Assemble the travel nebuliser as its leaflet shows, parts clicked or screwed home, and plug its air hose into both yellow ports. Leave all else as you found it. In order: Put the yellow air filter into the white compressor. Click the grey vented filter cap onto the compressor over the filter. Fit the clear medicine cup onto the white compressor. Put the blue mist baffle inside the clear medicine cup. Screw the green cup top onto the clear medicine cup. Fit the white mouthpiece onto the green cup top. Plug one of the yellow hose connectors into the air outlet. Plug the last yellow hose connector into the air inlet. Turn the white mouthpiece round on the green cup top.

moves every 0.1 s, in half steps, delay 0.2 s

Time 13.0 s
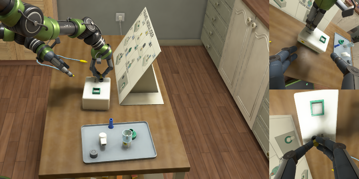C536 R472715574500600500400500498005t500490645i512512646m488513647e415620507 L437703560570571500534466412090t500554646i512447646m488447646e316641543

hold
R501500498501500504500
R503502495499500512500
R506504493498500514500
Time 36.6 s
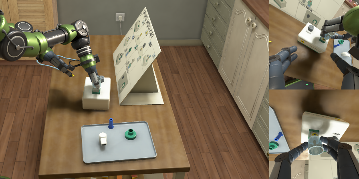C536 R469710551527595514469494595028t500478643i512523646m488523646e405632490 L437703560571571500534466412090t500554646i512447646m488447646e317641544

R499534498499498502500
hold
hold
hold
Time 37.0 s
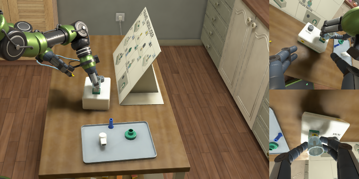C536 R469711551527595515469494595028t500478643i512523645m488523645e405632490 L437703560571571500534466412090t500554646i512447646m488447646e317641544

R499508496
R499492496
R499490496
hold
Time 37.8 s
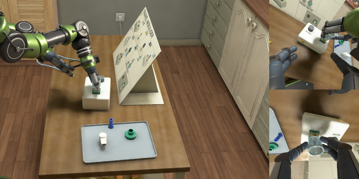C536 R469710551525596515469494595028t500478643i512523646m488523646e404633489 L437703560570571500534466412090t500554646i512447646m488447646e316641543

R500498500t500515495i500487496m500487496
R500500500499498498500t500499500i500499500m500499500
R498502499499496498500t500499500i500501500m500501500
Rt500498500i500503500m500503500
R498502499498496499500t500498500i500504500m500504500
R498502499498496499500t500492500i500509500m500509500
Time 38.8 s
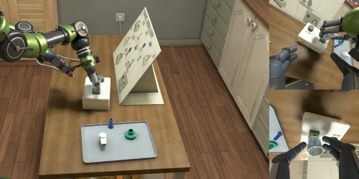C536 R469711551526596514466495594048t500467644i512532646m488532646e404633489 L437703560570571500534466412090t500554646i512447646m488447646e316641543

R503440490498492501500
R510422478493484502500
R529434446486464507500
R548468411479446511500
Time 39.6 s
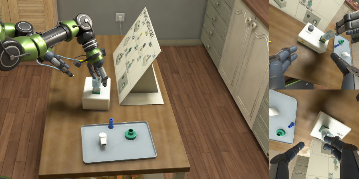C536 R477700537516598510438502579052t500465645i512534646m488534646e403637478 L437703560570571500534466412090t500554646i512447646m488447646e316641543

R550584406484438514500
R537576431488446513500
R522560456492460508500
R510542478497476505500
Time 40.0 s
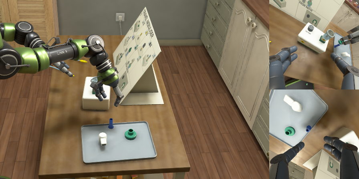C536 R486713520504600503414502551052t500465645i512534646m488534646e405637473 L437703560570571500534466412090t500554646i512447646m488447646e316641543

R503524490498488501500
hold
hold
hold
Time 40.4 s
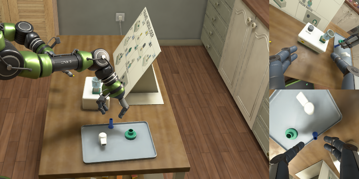C536 R489720516500600500408500538052t500465645i512534646m488534646e407637473 L437703560570571500534466412090t500554646i512447646m488447646e316641543

hold
R498504499t500505500i500496500m500495500
R496510499
R496516499i500496500
R496522499t500504500i500496500m500496500
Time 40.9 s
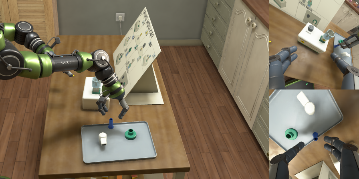C536 R488721516500600500407500538049t500467645i512533646m488532646e407637473 L437703560570571500534466412090t500554646i512447646m488447646e316641543

R496526499t500504500i500496500m500496500
R496526499t500504500i500496500m500496500
R496524499t500504500i500496500m500496500
R496518499t500504500i500496500m500496500
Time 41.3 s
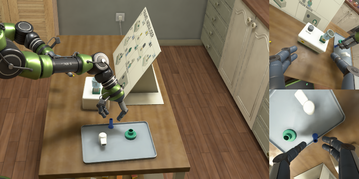C536 R488725516500600500408500538039t500472645i512528646m488527646e408636474 L437703560570571500534466412090t500554646i512447646m488447646e316641543

R496512499t500504500i500496500m500496500
R496508499t500504500i500496500m500496500
Rt500504500i500496500m500496500
Rt500504500i500496500m500496500
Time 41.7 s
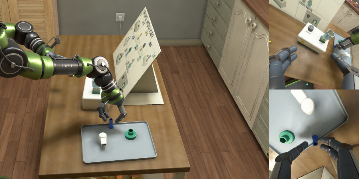C536 R488728515500600500407500538029t500477645i512523646m488522646e409636475 L437703560570571500534466412090t500554646i512447646m488447646e316641543

Rt500504500i500496500m500496500
Rt500504500i500496500m500496500
Rt500504500i500496500m500496500
Rt500504500i500496500m500496500
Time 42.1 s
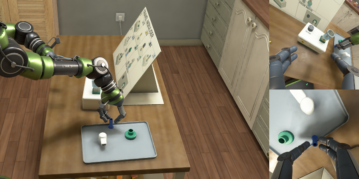C536 R488729516500600500407500538020t500482645i512519646m488518646e409636475 L437703560570571500534466412090t500554646i512447646m488447646e316641543

Rt500504500i500496500m500496500
Rt500504500i500496500m500496500
Rt500504500i500496500m500496500
Rt500504500i500496500m500496500
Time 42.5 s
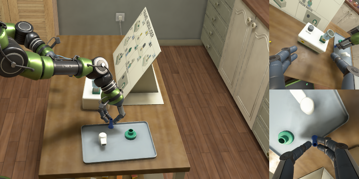C536 R488729516500600500407500538012t500486645i512515646m488514646e409636475 L437703560570571500534466412090t500554646i512447646m488447646e316641543

Rt500504500i500496500m500496500
Rt500499500i500496500m500496500
Rt500501500i500499500m500499500
Rt500505498i500498499m500497499
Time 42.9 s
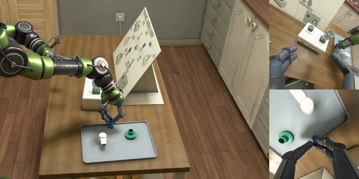C536 R488729516500600500407500538005t500489646i512511646m488511647e409636475 L437703560570571500534466412090t500554646i512447646m488447646e316641543

Rt500509496i500496498m500496498
Rt500509496
R498492499t500508497i500494498m500494498
R498482499m500493497
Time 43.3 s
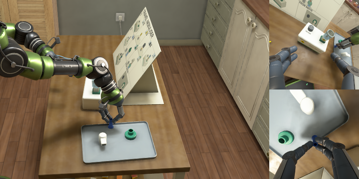C536 R488729516500600500407500538003t500490645i512511646m488510647e409636475 L437703560570571500534466412090t500554646i512447646m488447646e316641543

R495462503
R493436513500498500500
R482410530500494500500
R469392556500492500500
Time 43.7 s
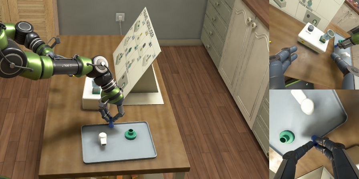C536 R487724516500600500407500538002t500491645i512511646m488510646e407637474 L437703560570571500534466412090t500554646i512447646m488447646e316641543

R456388581500490500500
R447392600500490500500
R440400610499488502500
R438408616499488502500
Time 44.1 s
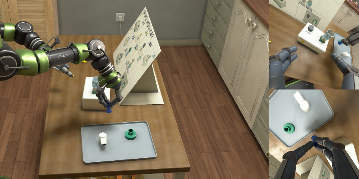C536 R483708525501600500406501534002t500491645i512511646m488510646e403637474 L437703560570571500534466412090t500554646i512447646m488447646e316641543

R442424611501488502500
R447444598502488501500
R460470572502488501500
R474492545
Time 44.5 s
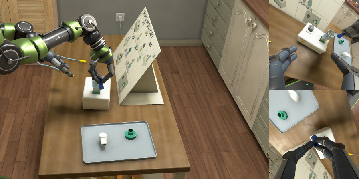C536 R472693546500600500404500527002t500491645i512511646m488510646e403636481 L437703560570571500534466412090t500554646i512447646m488447646e316641543

R487506519
hold
hold
hold
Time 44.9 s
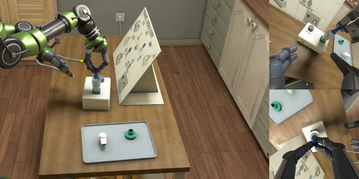C536 R469693551500600500403500523002t500491645i512511646m488510646e403635484 L437703560570571500534466412090t500554646i512447646m488447646e316641543

hold
R502508501500500508500
R506520502500500515500
R508528500500500515500
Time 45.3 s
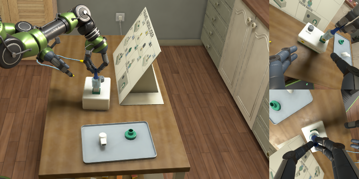C536 R469693551499600501403499523002t500491645i512511646m488510646e403635484 L437703560570571500534466412090t500554646i512447646m488447646e316641543

R504532499
R501530498
R499526498
R499522498
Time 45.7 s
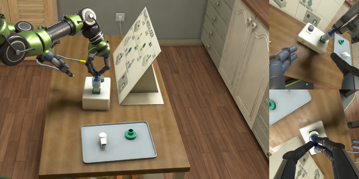C536 R470698552493600501403493523002t500491645i512511646m488510646e406633486 L437703560570571500534466412090t500554646i512447646m488447646e316641543

R498516499i500493497
R498512499
R498508499
hold
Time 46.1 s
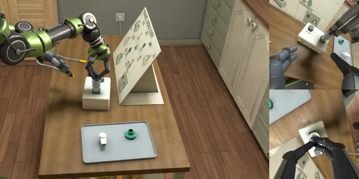C536 R470702552493600501403493523002t500491645i512510646m488510646e406633487 L437703560570571500534466412090t500554646i512447646m488447646e316641543

hold
hold
R498500499500498500500t500503499i500497499m500497499
R500498500t500501500i500500501m500500501
R500498500500496500500t500498500i500502500m500502500
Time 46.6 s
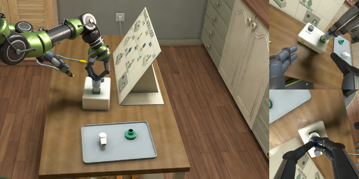C536 R470702552493600501403493523002t500491645i512510646m488510646e406633487 L437703560570571500534466412090t500554646i512447646m488447646e316641543

Rt500497500i500503500m500503500
R498498499500496500500t500495500i500503499m500504500
R499498498501496498500t500490501i500508500m500508500 L498498499498498499500
R499498498501496498500t500478501i500518500m500518500 L498498499494494500500
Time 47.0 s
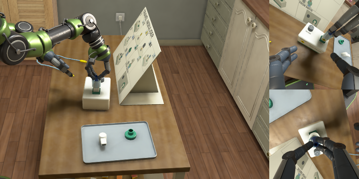C536 R470702552492600500403493521006t500490644i512513646m488513646e406633487 L437703560570571500534466412090t500554646i512447646m488447646e316641543

R499498498501496498500t500466500i500524500m500523500 L502498501485490500500
R494492490500496492500t500466499i500526500m500526500 L515498504470480503500
R491482479500496485500t500482500i500518500 L532498513458470503500
R496488451499492487500t500494500i500510500 L558500522445460506500
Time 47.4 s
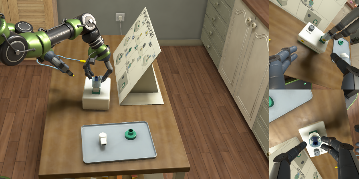C536 R470702552494600501402494519057t500460645i512535647m488534647e405634486 L438703560570571499539460417090t500554646i512447646m488447646e317641544

R506498423500488492500t500501501 L584500533436452508500
R528520396501484498500 L605504540429448510500
R546536380501482498500 L619508544429446512500
R564548374500482500500 L615512543432448515500
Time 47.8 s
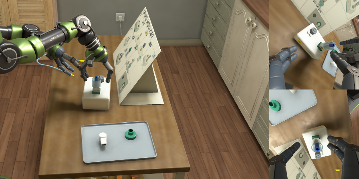C536 R471701541500600500401500513073t500454645i512544647m488544647e400638476 L450703565568572491558438447090t500554646i512447646m488447646e328640548

R575554379500484500500 L602516537438452515500
R584556386501484498500 L573520528451462512500
R591560392501482498500 L547524517464472509500
R597560399501482498500 L520524509480484505500
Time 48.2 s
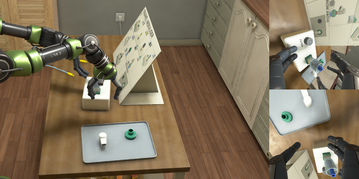C536 R483710522499600500400499503073t500454646i512544647m488544647e399639469 L467706571566573482572432489090t500554646i512447646m488447646e347635555

R602560411501482498500 L503524503
R596556432501482498500 L494524500
R587550453499484498500 L494522500
R562538475499488498500
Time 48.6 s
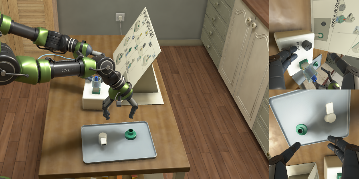C536 R499720507499600501400499493073t500454646i512544647m488544647e409637469 L470710572566573481574433501090t500554646i512447646m488447646e354632558

R540528490499492498500
R519516499 Li500494501
R508508500 L496506499i500492501
R502502501 Li500490501
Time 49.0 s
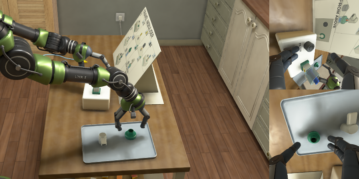C536 R508726504500600500401500487073t500454646i512544647m488544647e419633471 L470712572565573481575433501086t500554646i512453646m488449646e355631558

Li500489500m500497500
Li500487500
Li500486500m500496501
Li500485499m500496500
Li500483499m500496500
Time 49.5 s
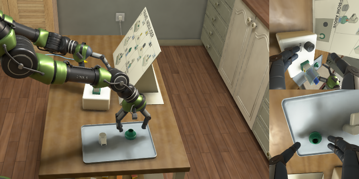C536 R509726504500600500401500487073t500454646i512544647m488544647e419633471 L470711572566573481575433501086t500554646i512453647m488448647e355631558

R499498504 Li500483498m500496500
Li500481498
Li500480498
R498498501 Li500479497m500496500
Li500478497m500495500
hold
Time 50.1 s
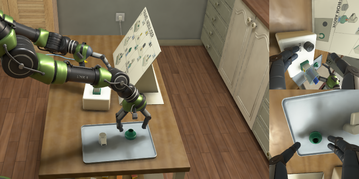C536 R509726504500600500401500487073t500454646i512544647m488544647e419633471 L471711572566573481574433501087t500554646i512452647m488448647e355631558

Li500477496m500496499
Li500476496m500496499
hold
Li500475495
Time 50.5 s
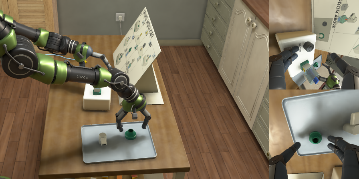C536 R509726504500600500401500487073t500454646i512544647m488544647e419633471 L471711572566573481574433501088t500554646i512451647m488447647e355631558

Li500474495
hold
Li500473495
R498502501t500505500i500495500m500495500
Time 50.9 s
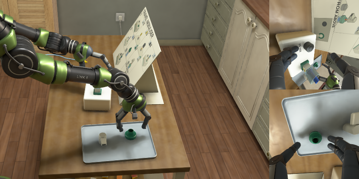C536 R509726504500600500401500487073t500454646i512544647m488544647e419633471 L471711572566573481574433501089t500554646i512450647m488446646e355631558

R498510501 Li500473494
R496522501i500495500m500495500 Li500472494m500499500
R496534499t500505500i500495500m500495500
R494540498t500505500i500495500m500495500 Li500471494
